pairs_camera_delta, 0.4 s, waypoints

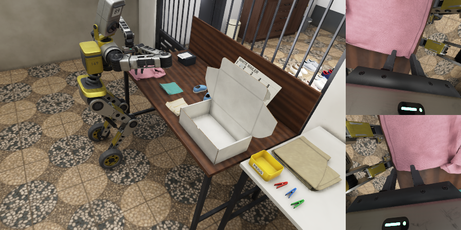R -259 -326 1880, -13 69 71, 86 -27 43, 37. L -347 -446 2011, -3 82 57, -86 27 -43, 37. Base. Camera 1824, 8 -76 -64

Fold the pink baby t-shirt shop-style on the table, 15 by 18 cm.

R: position x=-8 y=+32 z=+25 rotation rx=+0.0 ry=-0.1 rz=+0.0 | L: position x=-8 y=+33 z=+24 | base forward=+0 left=+0 turn_left=+0.0
